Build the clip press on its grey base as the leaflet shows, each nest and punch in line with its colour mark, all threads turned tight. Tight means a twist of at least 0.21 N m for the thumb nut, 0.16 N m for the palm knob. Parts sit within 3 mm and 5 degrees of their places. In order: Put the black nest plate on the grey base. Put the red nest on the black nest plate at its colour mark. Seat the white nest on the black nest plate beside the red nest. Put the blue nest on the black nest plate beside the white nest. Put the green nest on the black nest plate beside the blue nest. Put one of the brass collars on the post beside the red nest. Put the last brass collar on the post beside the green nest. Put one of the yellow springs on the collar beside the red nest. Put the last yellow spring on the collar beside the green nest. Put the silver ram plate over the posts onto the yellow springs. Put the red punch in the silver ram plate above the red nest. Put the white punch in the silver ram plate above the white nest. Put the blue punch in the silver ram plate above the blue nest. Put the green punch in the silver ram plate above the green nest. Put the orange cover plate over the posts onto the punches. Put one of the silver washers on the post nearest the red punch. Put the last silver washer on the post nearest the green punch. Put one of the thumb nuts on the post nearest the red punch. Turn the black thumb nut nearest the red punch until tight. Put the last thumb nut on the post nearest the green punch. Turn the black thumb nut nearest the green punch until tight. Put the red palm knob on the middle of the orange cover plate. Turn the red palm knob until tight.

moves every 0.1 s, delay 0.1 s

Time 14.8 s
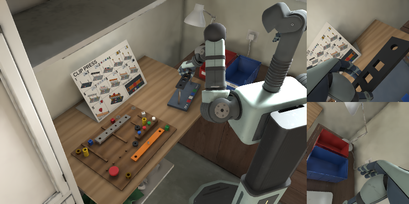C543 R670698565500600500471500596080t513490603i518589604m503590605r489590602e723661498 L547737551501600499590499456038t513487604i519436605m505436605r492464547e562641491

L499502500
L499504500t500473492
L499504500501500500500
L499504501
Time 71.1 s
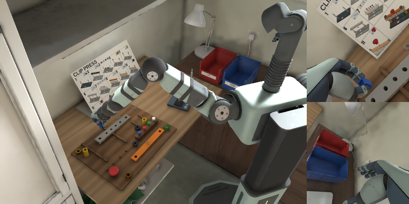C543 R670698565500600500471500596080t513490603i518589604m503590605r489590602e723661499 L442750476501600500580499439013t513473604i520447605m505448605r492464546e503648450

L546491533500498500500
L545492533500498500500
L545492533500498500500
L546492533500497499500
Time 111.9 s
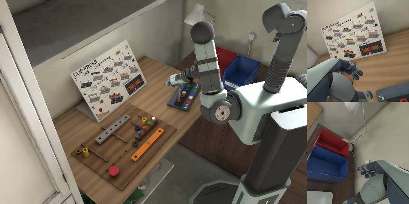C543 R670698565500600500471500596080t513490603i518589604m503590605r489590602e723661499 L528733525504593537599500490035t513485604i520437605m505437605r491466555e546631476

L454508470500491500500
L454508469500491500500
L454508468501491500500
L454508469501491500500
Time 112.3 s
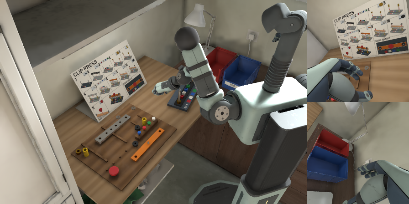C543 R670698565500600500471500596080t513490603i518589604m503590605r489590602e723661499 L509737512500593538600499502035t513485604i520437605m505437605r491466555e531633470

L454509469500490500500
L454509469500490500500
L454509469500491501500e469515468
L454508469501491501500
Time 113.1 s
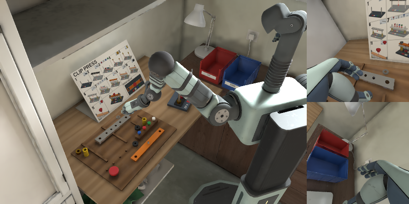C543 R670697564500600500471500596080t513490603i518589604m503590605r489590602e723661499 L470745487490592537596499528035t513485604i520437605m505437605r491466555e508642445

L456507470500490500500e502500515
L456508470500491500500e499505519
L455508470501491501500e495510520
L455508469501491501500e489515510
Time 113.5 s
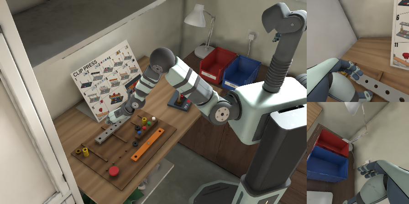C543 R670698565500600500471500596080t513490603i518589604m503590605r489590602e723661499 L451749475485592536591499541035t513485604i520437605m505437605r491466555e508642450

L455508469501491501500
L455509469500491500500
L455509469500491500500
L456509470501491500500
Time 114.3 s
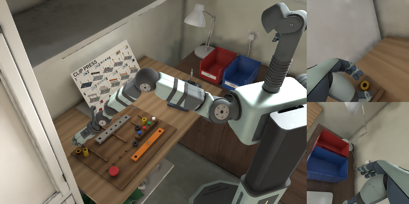C543 R670698565500600500471500596080t513490603i518589604m503590605r489590602e723661499 L413759451476592532578499563035t513485604i520437605m505437605r491466555e493664446

L493524494500498500500
L499520498
L501513499
hold
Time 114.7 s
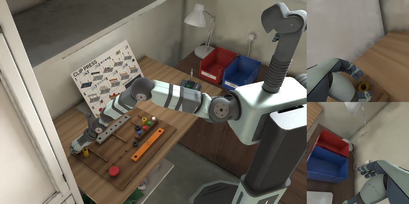C543 R669698565500600500471500596080t513490603i518589604m503590605r489590602e723661499 L410767449475592531577499564035t513485604i520437605m505437605r491466555e490672445

L501501499
L501499500
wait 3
L502499500
hold
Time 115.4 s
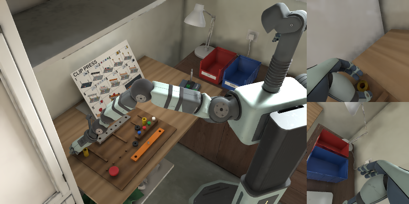C543 R670698565500600500471500596080t513490603i518589604m503590605r489590602e723661499 L410768449475592531577499564035t513485604i520437605m505437605r491466555e490673445

L502498500
hold
hold
hold
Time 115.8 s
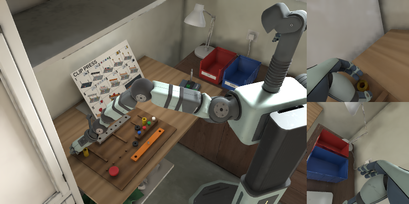C543 R670698565500600500471500596080t513490603i518589604m503590605r489590602e723661499 L411768450475592531577499564035t513485604i520437605m505437605r491466555e490673445

L501500499
L501501497501500501500
L500502495
L500503495500500501500
L500504497
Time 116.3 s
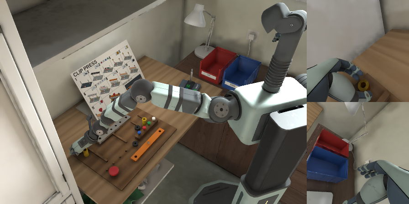C543 R670698565500600500471500596080t513490603i518589604m503590605r489590602e723661499 L410769448474591532577499564035t513485604i520437605m505437605r491466555e490673445

L501505498
L501505498
L501504499
L501504500
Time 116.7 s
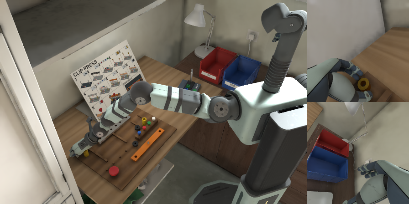C543 R670698565500600500471500596080t513490603i518589604m503590605r489590602e723661499 L410771448474591531577500564035t513485604i520437605m505437605r491466555e490675444

hold
hold
hold
Lt500496500i500503500m500504500
Lt500495500i500504500
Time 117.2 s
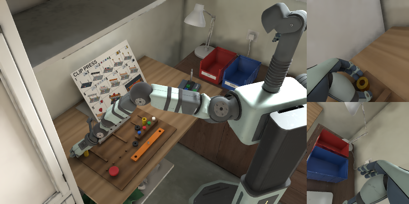C543 R670698565500600500471500596080t513490603i518589604m503590605r489590602e723661499 L410772448474591531577500564035t513485604i520437605m505437605r491466555e489676444

Li500504500m500505500
Lt500496500i500504500m500504500
Lt500496500i500504500m500504500
Lt500496500i500504500m500504500
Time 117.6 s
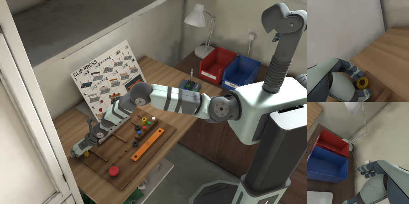C543 R670698565500600500471500596080t513490603i518589604m503590605r489590602e723661499 L410772448474591531577500564024t513479604i520442605m505442605r491466555e489676444

Lt500496500i500504500m500504500
Lt500501500i500499500m500505500
Lt500493498i500503499m500503499
Lt501482494i499508497m500506497r500500498
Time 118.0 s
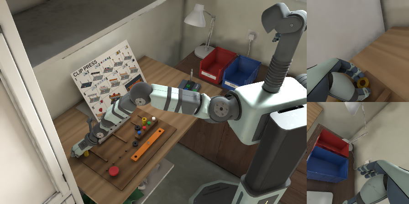C543 R670698565500600500471500596080t513490603i518589604m503590605r489590602e723661499 L410772448474591531577500564021t513478605i520444605m505445605r491466555e489676444

Lt503473490i498512496m499510495
Lt502479493i498510497m499508496r500500498
Lt502483495i499508498m500507497r500500498
Lt502484495r500500498
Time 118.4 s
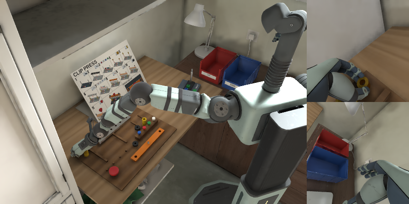C543 R670698565500600500471500596080t513490603i518589604m503590605r489590602e723661499 L410772448474591532577500564018t513475604i519445605m505445605r491466553e489676444

Lr500500498
Lr500500498
hold
L501497499m499508497r500499498
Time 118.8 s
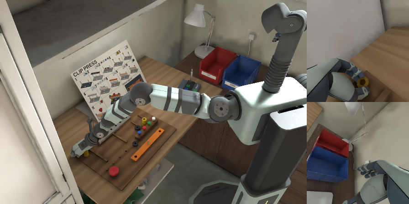C543 R670698565500600500471500596080t513490603i518589604m503590605r489590602e723661499 L410772448474591531577500564018t513476604i520445605m506445605r491466551e489676444

L501494499
L501487500
L501479500r500499498
L504472503500501500500
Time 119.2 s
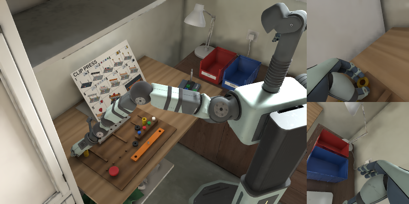C543 R669698565500600500471500596080t513490603i518589604m503590605r489590602e723661499 L410770448474591531577499564018t513476604i520445605m505445605r491465549e490674444

L510468506500502500500
L518470513500503500500
L525474520500505500500
L533482527500507500500
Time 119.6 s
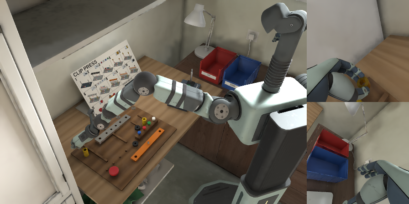C543 R670698565500600500471500596080t513490603i518589604m503590605r489590602e723661499 L415757452475591533579499562018t513476604i520445605m505445605r491464547e496660447

L540488533500509500500
L543491536500510500500
L544492536500510500500
L544492536500510500500
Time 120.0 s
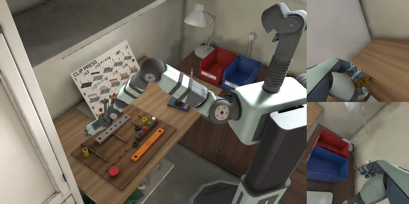C543 R670698565500600500471500596080t513490603i518589604m503590605r489590602e723661499 L430753464479591535585500552018t513476604i520445605m505445605r491464547e501652451

L544492537500510500500
L544492538500510500500
L544493537500510500500
L544493537500510500500
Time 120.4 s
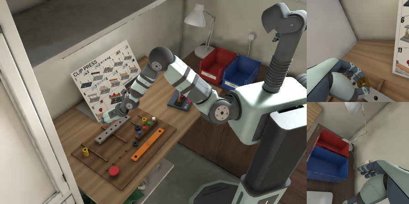C543 R670698565500600500471500596080t513490603i518589604m503590605r489590602e723661499 L450749482484591538593500538018t513476604i520445605m505445605r491464547e511643459

L543493536500510500500
L543492536500510500500
L544493537500510499500
L544493537500510499500
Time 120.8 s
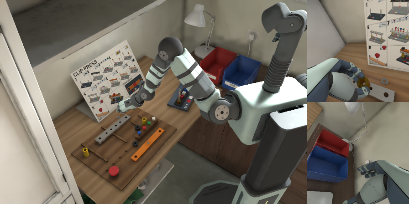C543 R670698565500600500471500596080t513490603i518589604m503590605r489590602e723661499 L469746498490591539597501524018t513476604i520445605m505445605r491464547e520639468

L544493537500510500500
L544492536501510500500
L544492537501510500500
L543492537500510500500
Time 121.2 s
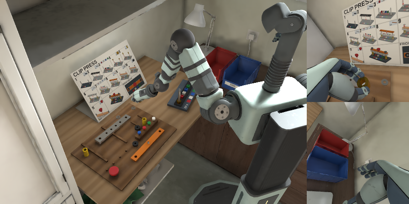C543 R670698565500600500471500596080t513490603i518589604m503590605r489590602e723661499 L487743513496591541599500510018t513476604i520445605m505445605r491464547e533636477

L543493536500510499500
L543493536500510499500
L543492537500510500500
L542492536500510500500
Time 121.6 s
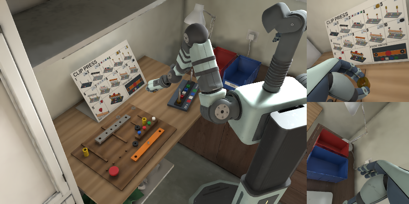C543 R670698565500600500471500596080t513490603i518589604m503590605r489590602e723661499 L504741527501591541600500498018t513476604i520445605m505445605r491464547e543635481

L543493536500510500500
L543492537501510500500
L542493536501510499500
L542493536500510499500t503483494i498510497
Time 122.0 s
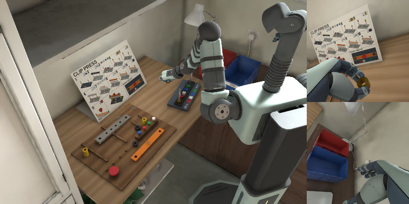C543 R670698565500600500471500596080t513490603i518589604m503590605r489590602e723661499 L525737545507591540598501482018t513476604i520445605m505445605r491464547e557636486

L542492536500510500500t503482494i498511497m500509496
L542492536500510500500t503481493e510509510
L542492536501510500500t503479492i498512496m500510495e505511511
L538496533501509500500m500510496e507513512
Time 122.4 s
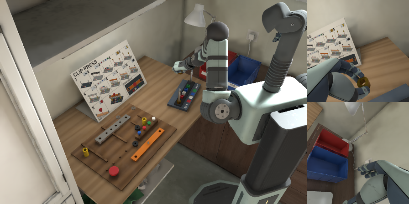C543 R670698565500600500471500596080t513490603i518589604m503590605r489590602e723661499 L541734559512592538595500469018t513475604i520445605m505445605r491464547e562638488

L534500529500508500500t503478491i498513495m500511495e505515514
L526504521500506500500t502477491e501515514
L518507515501505499500
L510509508
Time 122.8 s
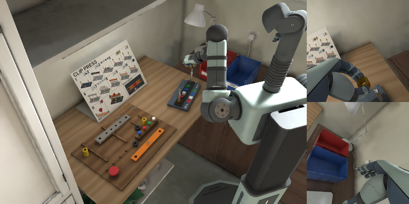C543 R670698565500600500471500596080t513490603i518589604m503590605r489590602e723661498 L555734571516592537591500459017t513475604i519444605m505445605r491464547e564644493

L504508502e499509508
L500505499e497506505
Le497503503
hold
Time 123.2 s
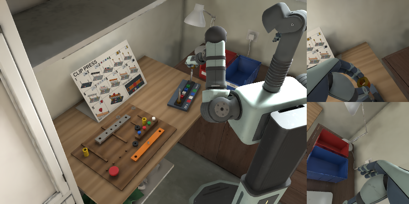C543 R670698565500600500471500596080t513490603i518589604m503590605r489590602e723661498 L558738574518591537590500456017t513475604i519445605m505445605r491464547e564647496

hold
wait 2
L499499498
L498499497
hold
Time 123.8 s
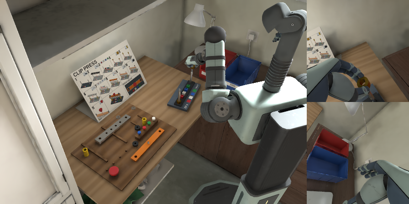C543 R670698565500600500471500596080t513490603i518589604m503590605r489590602e723661498 L558738574518591537590500456017t513475604i519445605m505445605r491464547e563647496

hold
hold
L499500499500500501500
L498501499499500502500
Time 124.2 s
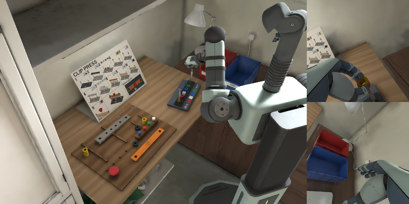C543 R670698565500600500471500596080t513490603i518589604m503590605r489590602e723661498 L558738574518591537590500456017t513475604i519445605m505445605r491464547e563647496

L497502499499500503500e498506505
L498503499e494507505
L498503499e494506504
L499503498t501478492i499513496m500512495e497505503
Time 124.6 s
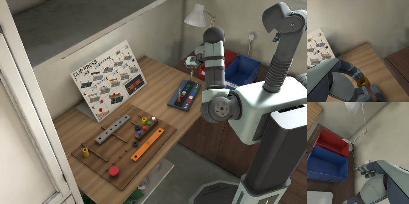C543 R670698565500600500471500596080t513490603i518589604m503590605r489590602e723661499 L557740574515592536590503456017t513475604i519445605m505445605r491464547e562649498

L499503498
L500504498
L500505499
L500505499
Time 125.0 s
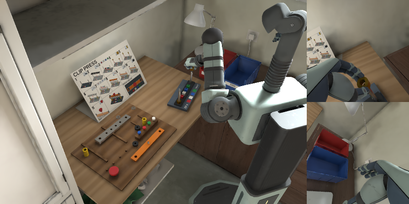C543 R670698565500600500471500596080t513490603i518589604m503590605r489590602e723661498 L557741574515592536590503456017t511475604i519445605m506445605r491464547e562649498

L499505499
L499504498t504477491i499512496
L499504498
L499504498
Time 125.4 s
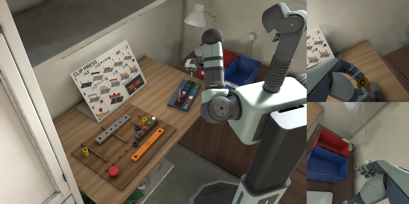C543 R670698565500600500471500596080t513490603i518589604m503590605r489590602e723661498 L557744574515592536590503456017t511475604i520445605m506445605r491464547e562651499

L499505499
L499505499
L499504499
L499502498t505477491m498513494
